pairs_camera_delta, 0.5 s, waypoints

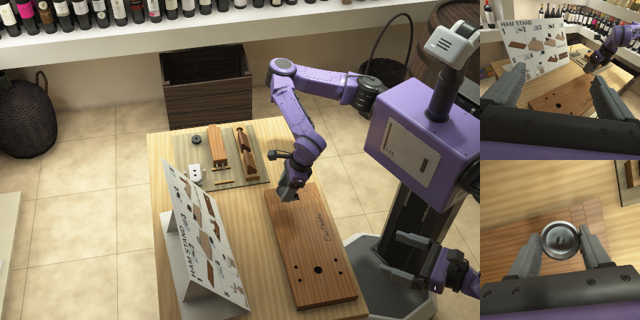R 140 95 1520, -28 66 70, -8 -74 67, 55. L 354 215 1115, -83 -25 50, 53 -64 56, 94. Camera 1311, -1 -68 -73

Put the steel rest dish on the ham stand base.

R: position x=+76 y=+158 z=-108 rotation rx=-0.9 ry=-25.0 rz=-27.5 grip=-10 | L: position x=+0 y=+0 z=+0 rotation rx=+0.0 ry=-0.1 rz=+0.0
